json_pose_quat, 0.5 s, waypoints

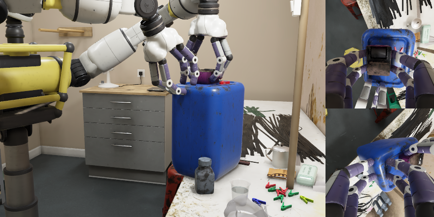R 734 291 369, 13 51 -85, 21 82 53, 39, tips 29 -31 234, 29 33 233, -29 34 234, -29 -25 235. L 758 435 405, -7 11 -99, 100 2 -7, 73, tips 29 46 234, 29 -53 235, -29 -52 234, -29 46 235. Camera 1440 -747 522, -60 78 -19, 79 61 0
{"right": {"position": [0.734, 0.291, 0.369], "rotation": [0.035, 0.122, 0.953, 0.274], "gripper": 0.039, "thumb": [0.029, -0.031, 0.234], "index": [0.029, 0.033, 0.233], "middle": [-0.029, 0.034, 0.234], "ring": [-0.029, -0.025, 0.235]}, "left": {"position": [0.758, 0.435, 0.405], "rotation": [0.063, -0.701, -0.710, -0.013], "gripper": 0.073, "thumb": [0.029, 0.046, 0.234], "index": [0.029, -0.053, 0.235], "middle": [-0.029, -0.052, 0.234], "ring": [-0.029, 0.046, 0.235]}}

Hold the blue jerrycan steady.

{"right": {"position": [0.734, 0.292, 0.368], "rotation": [0.035, 0.122, 0.953, 0.275], "gripper": 0.024, "thumb": [0.029, -0.028, 0.233], "index": [0.029, 0.030, 0.233], "middle": [-0.029, 0.028, 0.233], "ring": [-0.029, -0.017, 0.232]}, "left": {"position": [0.758, 0.434, 0.405], "rotation": [0.063, -0.702, -0.710, -0.013], "gripper": 0.092, "thumb": [0.029, 0.058, 0.235], "index": [0.029, -0.061, 0.236], "middle": [-0.029, -0.060, 0.235], "ring": [-0.029, 0.053, 0.236]}}
